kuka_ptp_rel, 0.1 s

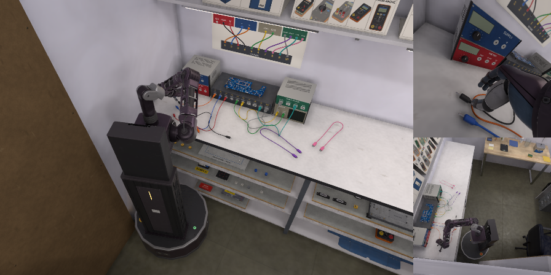R joints 119 -2 -132 99 79 -75 149, 528 8 859, 20 3 -98, 67 -73 12, 29, tips 13 19 105, 17 60 106, 4 60 105, -10 61 102, -23 63 92. Torso joints 541. Base. Camera -845 -473 2125, 64 14 -76, 19 -98 -3

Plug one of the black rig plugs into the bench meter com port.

PTP_REL {A1 -0.39, A2 0.31, A3 0.50, A4 -0.04, A5 -0.38, A6 -0.56, A7 -0.15}
GRIP(30.2)
SET_torso({t1 -1.2})
